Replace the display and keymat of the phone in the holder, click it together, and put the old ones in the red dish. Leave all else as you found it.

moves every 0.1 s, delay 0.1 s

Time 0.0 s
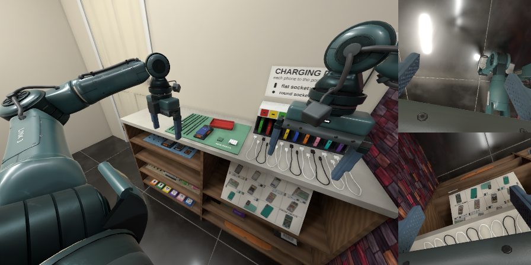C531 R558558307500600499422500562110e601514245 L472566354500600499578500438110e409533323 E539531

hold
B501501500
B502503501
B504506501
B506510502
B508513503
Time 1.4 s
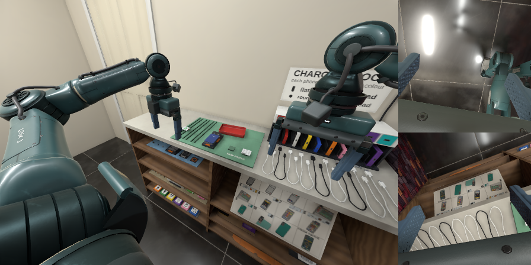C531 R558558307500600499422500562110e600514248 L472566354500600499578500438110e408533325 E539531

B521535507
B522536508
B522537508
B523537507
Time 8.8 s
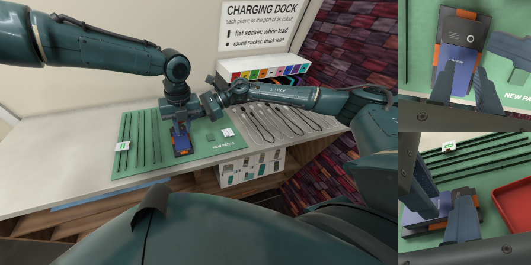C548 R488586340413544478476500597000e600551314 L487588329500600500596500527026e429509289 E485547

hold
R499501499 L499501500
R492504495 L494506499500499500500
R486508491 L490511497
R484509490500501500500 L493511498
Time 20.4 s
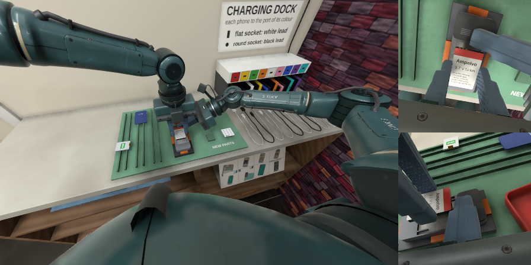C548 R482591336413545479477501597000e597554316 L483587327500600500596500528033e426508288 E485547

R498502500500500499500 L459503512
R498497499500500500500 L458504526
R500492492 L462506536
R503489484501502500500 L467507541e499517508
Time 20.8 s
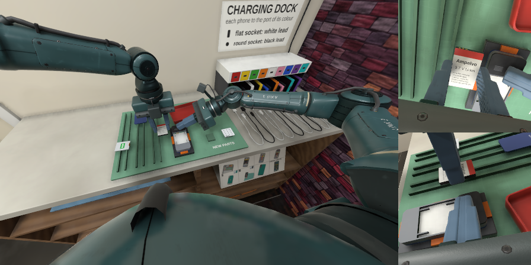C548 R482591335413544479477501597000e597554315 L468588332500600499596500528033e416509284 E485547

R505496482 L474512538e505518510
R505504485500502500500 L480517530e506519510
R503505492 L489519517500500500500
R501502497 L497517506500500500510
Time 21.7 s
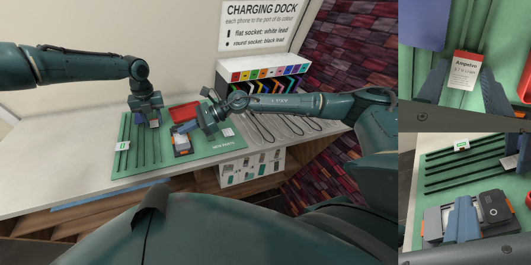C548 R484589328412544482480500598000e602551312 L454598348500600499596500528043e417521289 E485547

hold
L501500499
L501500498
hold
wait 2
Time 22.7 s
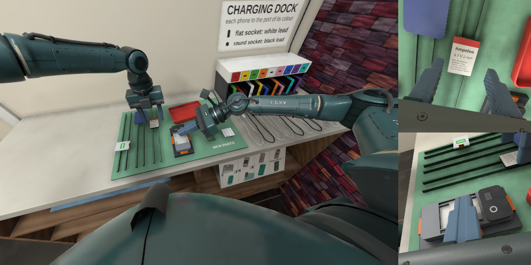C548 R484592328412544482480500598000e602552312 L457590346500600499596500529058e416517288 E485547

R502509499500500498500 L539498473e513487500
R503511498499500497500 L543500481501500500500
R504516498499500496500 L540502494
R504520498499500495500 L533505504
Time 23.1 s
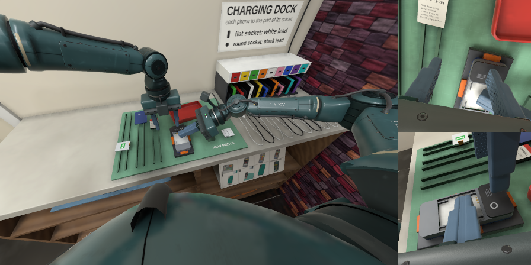C548 R484593328412544482480500598000e602553313 L472589337500600500596500529059e421512288 E485547

L520509505499500500500
R503521498 L507512503
R503521498498499495500 L500509502
hold
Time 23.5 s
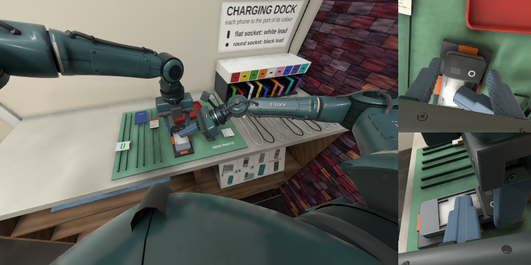C548 R484593328412544482480500598000e602553313 L481593338499600500596501529059e429515291 E485547

hold
hold
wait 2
L499501503
hold
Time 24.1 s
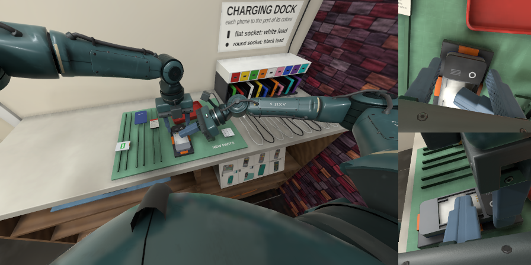C548 R484593328412544482480500598000e602553313 L481593338500600500596500529059e429515292 E485547

hold
hold
L500500502
L500500502500500500460
L500500502500500500460
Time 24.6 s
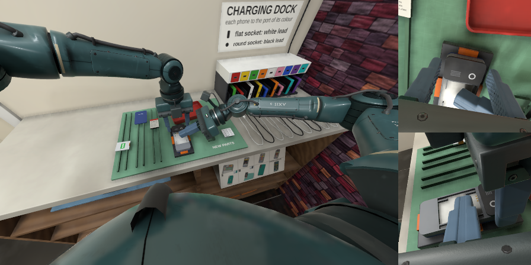C548 R484593328412544482480500598000e602553313 L481593339500600500596500529059e429515292 E485547

L500501501500500500460
L500501501500500500490
L500501501499501500490
L500501501499501500490
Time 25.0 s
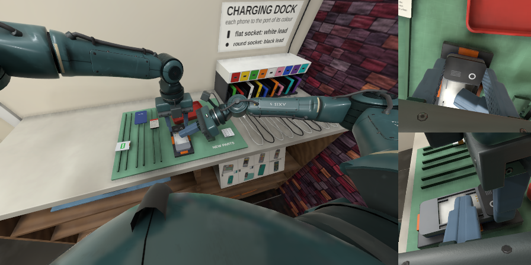C548 R484593328412544482480500598000e602553313 L481593339499600500596501529049e429515292 E485547

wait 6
L501501501
hold
hold
L501494501
L501487501e500491496
L500485501e500490496
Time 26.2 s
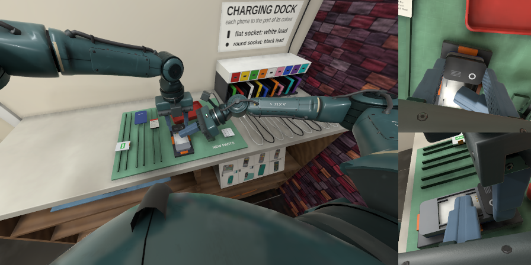C548 R485593328412544482480501598000e602553312 L481592339499600500596501528049e429515291 E485547

L499489501e499493497
L499494502e499496498
hold
hold
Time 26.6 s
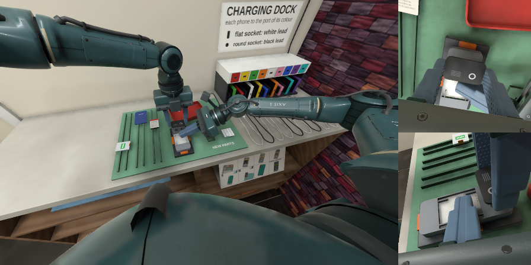C548 R485593328412544482480500598000e602553313 L481587339499600500596501528049e429512290 E485547

hold
hold
hold
L500502502
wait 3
R500514499499500496500 L484501498
R499508499499500498500 L467502494
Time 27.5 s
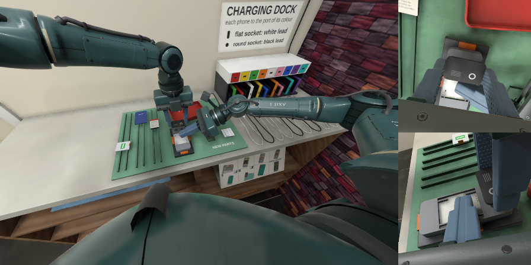C548 R484593328412544482480500598000e602553313 L481587339499600500596501528049e429512290 E485547

R497503500500500499500 L455503493e464495485
R498497500501500499500 L450504494500499500500e463497483
R503489498501499497500 L448506496e464501483
R509484496501499495500 L450509497e468504484
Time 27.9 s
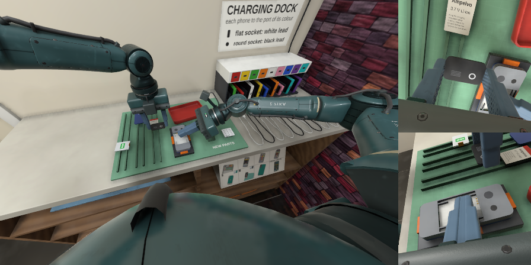C548 R484592327412544482480500598000e602553312 L460588335500600500596500528049e415510284 E485547

R517489491502498491500e510475495 L460515498e476508489
R525497487503497487500e512474493 L471522499e484510494
R528501487503497486500e513479491 L485522500
R528503487503497486500e511484490 L495517500500500500510
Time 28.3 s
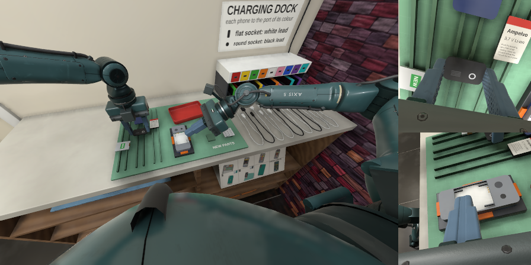C548 R493588324420557481477500597000e606544310 L445595334500600499596500528049e404513279 E485547

R524508488503497488500e508489492 L500509500
R518514490502498491500
R511517494501499494500
R504518498 L500501500
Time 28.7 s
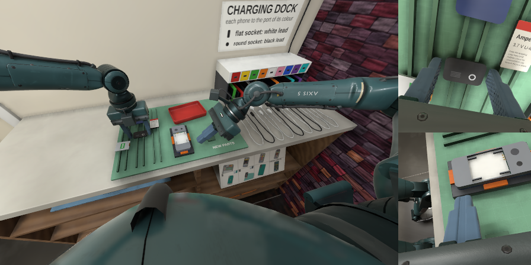C548 R502592319431570481474500596000e610539306 L444598334500600499596500528059e403515279 E485547

R500515500
R499512501
R500510500 L500500500
R501509499500500499500
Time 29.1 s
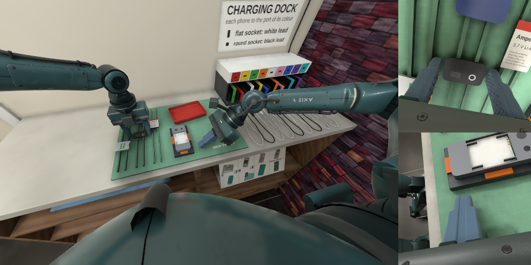C548 R502597319432571481473500596000e610541307 L444599334500600499596500528059e403515279 E485547

R502508500
R502510499499500498500
R503514499499500496500
R504517498
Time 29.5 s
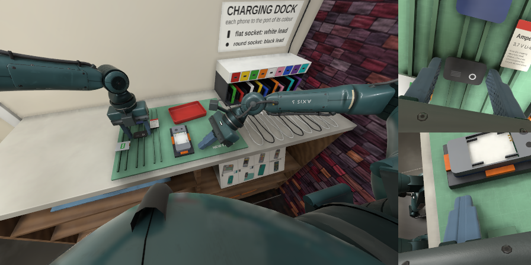C548 R503599319432571481473500596000e610541307 L444599334500600500596500529059e403516280 E485547

R504518498498500496500
hold
hold
hold
hold
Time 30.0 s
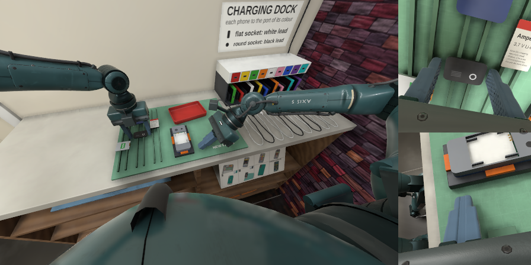C548 R503599319432571481473501596000e610541308 L444599334500600500596500528059e403516280 E485547

L501500501
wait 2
L500500501
hold
L500498501
L501487501
L506476501
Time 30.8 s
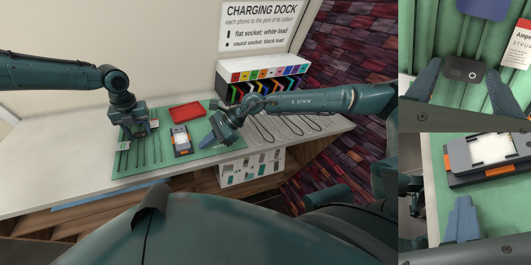C548 R503599319432571481473501596000e610541307 L445598334500600500596500528059e403515280 E485547

L521479498
L538489495
L547496494e527491513
L549500493e531492514
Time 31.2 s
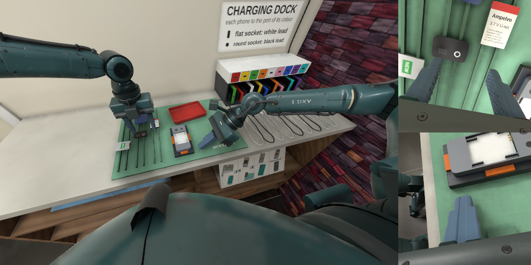C548 R503599319432571481473501596000e610541308 L451590333500600500596500529059e407511280 E485547

L550501493e532496514
L549502494e532499513
L542505495e529501511
L532509496
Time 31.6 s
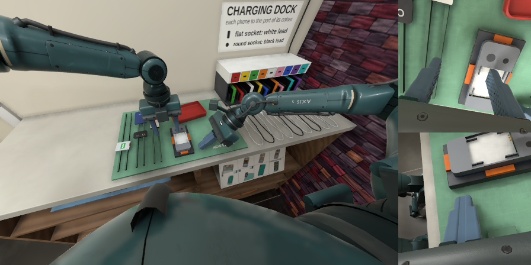C548 R503599319432571481473501596000e610541308 L475590330500600500596500529059e421509287 E485547

L518513498
L506515500
L500510501
hold
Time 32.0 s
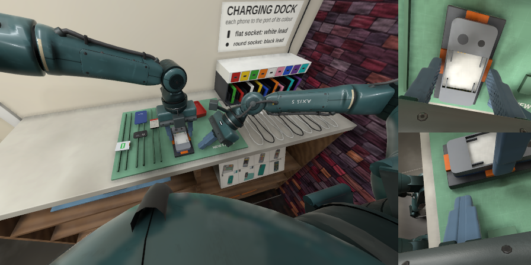C548 R503599319432571481473501596000e610541307 L484594328500600500596500529059e428511290 E485547

hold
L500501502500501500460
L500501502500501500460
L500501501500500500460
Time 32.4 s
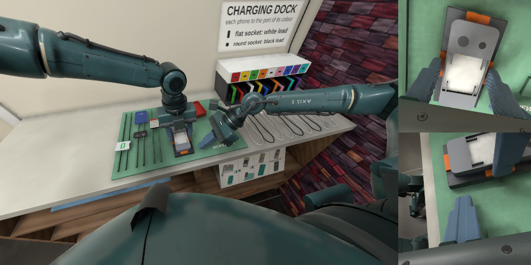C548 R503599319432571481473501596000e610541308 L484595329500600500596500528058e428512290 E485547

L500501501499500500460
L500501501499499500490
L501501501500496500490
L500502501500494500490
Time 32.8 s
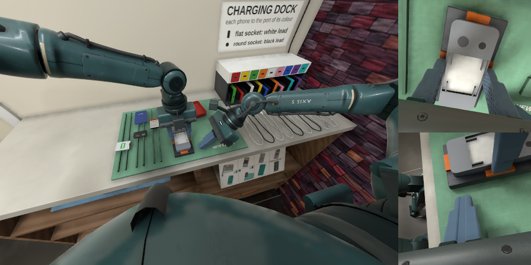C548 R503599319432571481473501596000e610541307 L484595329500600500596500529049e427512290 E485547

hold
L500502501499496500500
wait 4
L500495501500496500500
L500489501
L500482501
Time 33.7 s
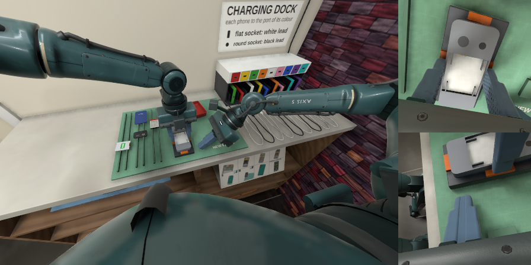C548 R503599319432571481473501596000e610541307 L484595329500600500595500531049e427512290 E485547

L498483500e499489495
L489491496499502500500e491491493
L480497491499504500500
L479501491500504500500
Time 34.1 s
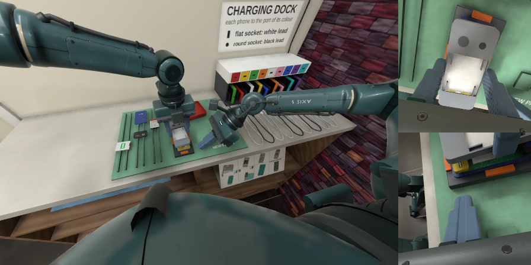C548 R502599319432571481473501596000e610541307 L482588327500600500594500533049e425507287 E485547

L484502493500504501500
L491501497
hold
hold
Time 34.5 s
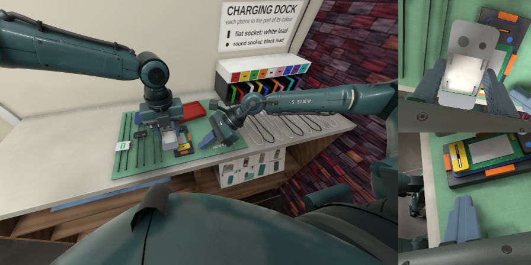C548 R503599319432571481473501596000e610541307 L475588324499600500596500528049e419506284 E485547

hold
R503513499499500497500 L485502507
R502508499500500498500 L469503514
R500503500500500499500 L458503518500500499500e475506491
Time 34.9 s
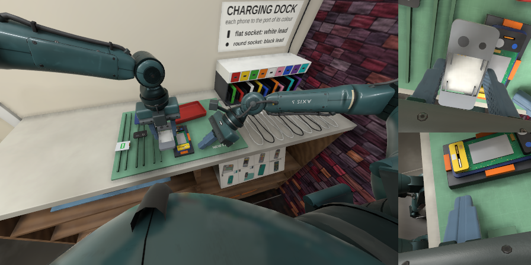C548 R503599319432571481473500596000e610541307 L470588325499600500596501528049e417507283 E485547

R500496500500500500500 L454502519e476506490
R499486500 L451502519e476509490
R498477501500500500500 L450503519e479510491
R494477503499500503500 L450503519e482510492
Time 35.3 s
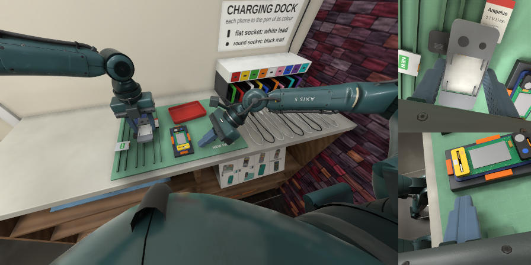C548 R502594319432571481473500596000e610541306 L450589333500600500596500528049e406510279 E485547

R488482505499502506500 L453504519500500500500e485511494
R480490508498503510500 L460511516e489512497
R474496511497504513500 L470517511
R472500513497505515500 L484519506
